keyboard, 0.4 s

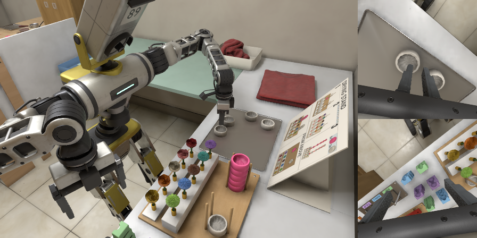R -199 442 313, 0 100 0, 80 0 60, 110. L 161 630 821, 0 100 0, 12 0 99, 20. Base. Camera 1489, -2 60 80, 100 4 0

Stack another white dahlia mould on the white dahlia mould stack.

L> f18
